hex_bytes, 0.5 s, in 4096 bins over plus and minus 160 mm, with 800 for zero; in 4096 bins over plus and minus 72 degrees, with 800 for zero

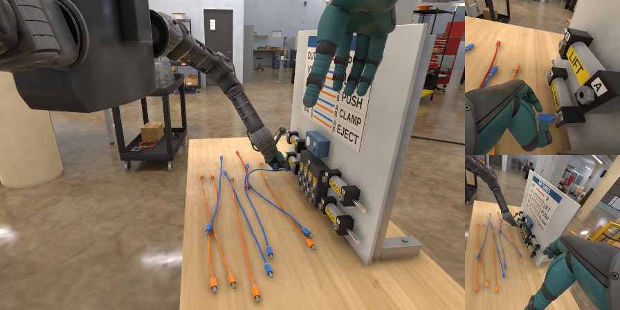R 123 62 366, -15 98 11, 60 0 80, 96, tips 15 -12 123, 21 106 124, 4 106 125, -13 107 122. L 232 517 1089, 69 72 -9, 24 -34 -91, 9, tips 17 -30 106, 18 -64 108, 6 -43 74, -10 -40 68. Base. Camera 575, 0 38 92, 100 0 0

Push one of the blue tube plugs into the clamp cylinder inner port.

80080080080080080000080080080080080080080080080080080080078D8078277AB7FA857E7C8008008008008008008008008008007F47F5800800800
